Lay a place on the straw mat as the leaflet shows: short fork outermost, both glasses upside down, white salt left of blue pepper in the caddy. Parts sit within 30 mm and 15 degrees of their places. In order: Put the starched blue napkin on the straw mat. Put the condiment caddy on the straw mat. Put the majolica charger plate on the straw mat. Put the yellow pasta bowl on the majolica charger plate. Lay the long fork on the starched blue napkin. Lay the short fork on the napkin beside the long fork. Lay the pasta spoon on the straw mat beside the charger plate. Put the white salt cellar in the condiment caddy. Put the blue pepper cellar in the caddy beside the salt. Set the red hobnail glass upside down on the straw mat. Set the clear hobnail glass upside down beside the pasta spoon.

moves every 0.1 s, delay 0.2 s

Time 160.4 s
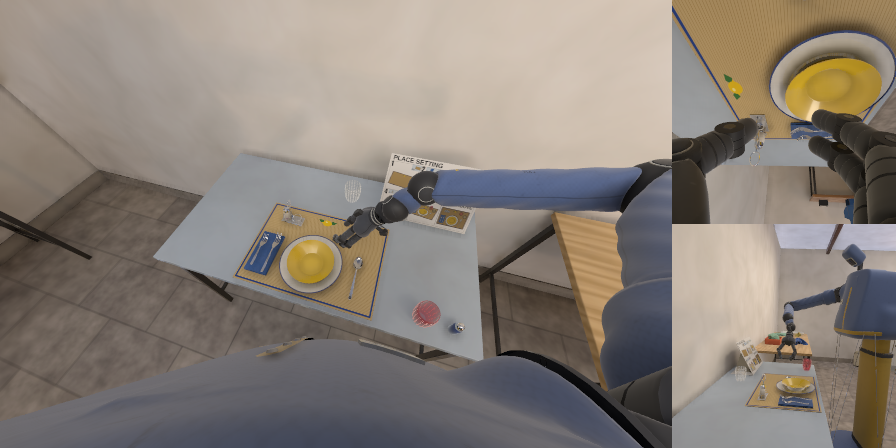C556 R515681357447582524459500409054t500461676i515538678m485538678e664583315 E504555

R549502461e542489436
R550502461500501500500e539486432
R549502461e535483431
R549503461500501499500
R549502461500502500500
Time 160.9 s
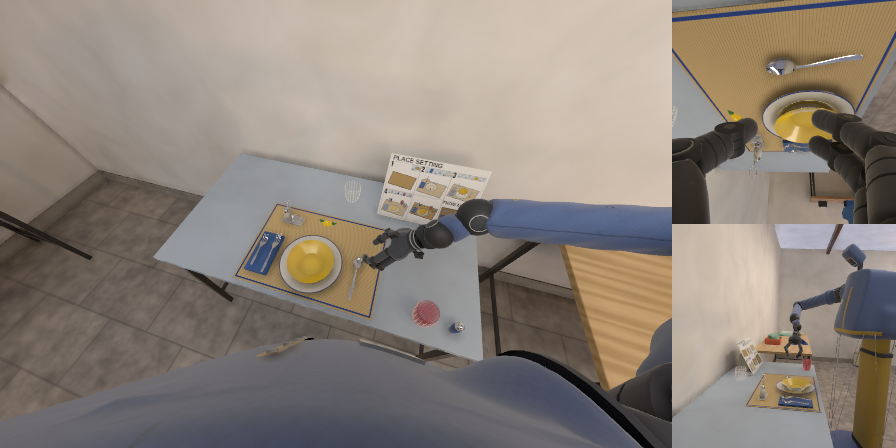C555 R539682339448582525457500410054t500461676i515538678m485538678e685577283 E504555

R549503461
R550504460499501500500
R549504462500501500500
R549505462500501500500
R549506461500502500500
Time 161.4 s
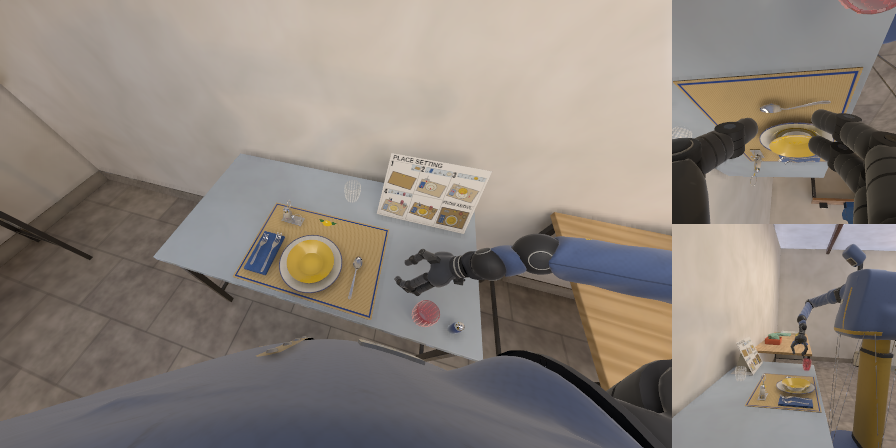C555 R565684319449582526455500411054t500461676i515538678m485538678e696566245 E504555

R549506462
R548507462500502499500
R550510462e495472442
R548512462500502500500
R547513463500502500500
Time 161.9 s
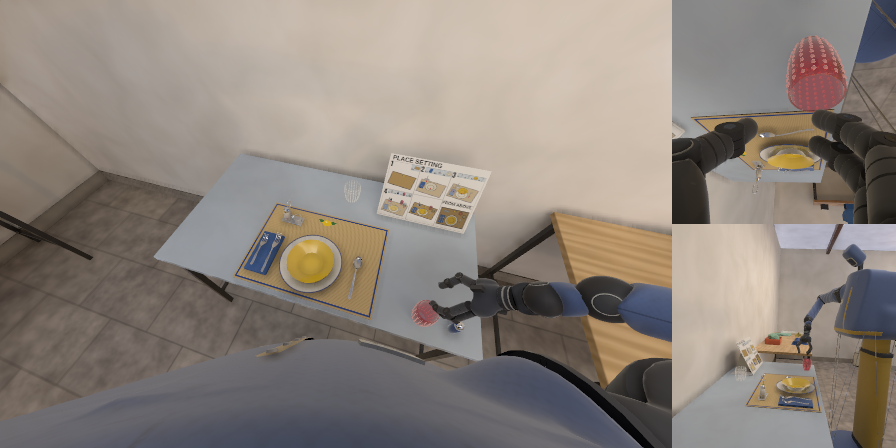C555 R594689298450582528452500412054t500461676i515538678m485538678e696551212 E504555

R546518463499503500500
R540520468
R530518476500502500500e496493486
R520513484
R509507493500501499500
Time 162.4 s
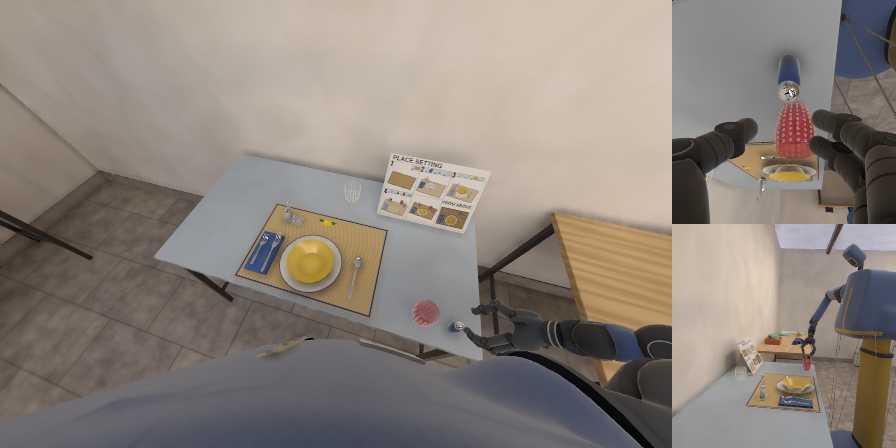C555 R616698281450582529448499414054t500461676i515538678m485538678e692541197 E504555

hold
R499499500
hold
R498500500
R494506502
